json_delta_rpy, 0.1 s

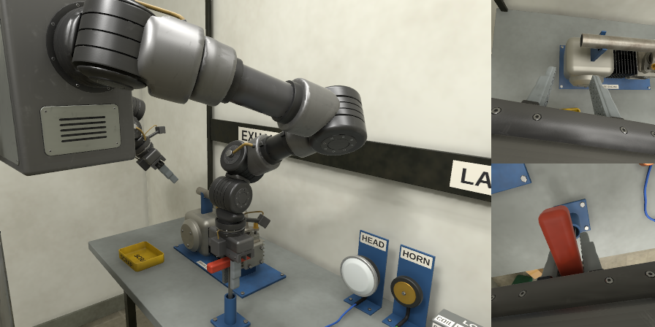R 337 -203 117, 0 0 -100, -12 -99 0, 21. L 464 211 263, 61 -19 -77, -29 -96 0, 50. Camera -176 -733 561, 71 67 -22, 69 -72 1

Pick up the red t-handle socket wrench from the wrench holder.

{"right": {"grip": 0.00}}
